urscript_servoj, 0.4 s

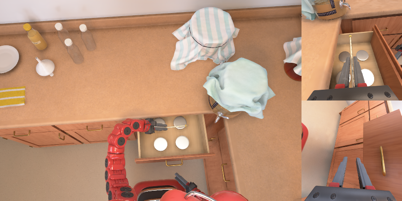R joints 21 -11 12 17 117 -20 -26, 262 -109 688, 68 57 -46, 56 0 83, 28. L joints -10 7 14 22 77 -31 110, 531 -47 909, 3 -77 -63, -100 -3 -1, 10. Torso joints 779. Camera 230 54 2251, 33 -2 -94, -7 -100 0
servoj([0.3659, -0.1895, 0.2121, 0.2924, 2.0483, -0.3520, -0.4588]) # right
rq_move(167) # right
servoj([-0.1769, 0.1142, 0.2436, 0.3858, 1.3474, -0.5411, 1.9274]) # left
rq_move(224) # left
set_torso([0.779])

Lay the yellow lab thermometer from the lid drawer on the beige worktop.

servoj([0.3663, -0.1895, 0.2120, 0.2921, 2.0482, -0.3521, -0.4603]) # right
servoj([-0.1592, 0.2535, 0.2676, 0.2501, 1.3091, -0.6050, 1.6888]) # left
rq_move(233) # left
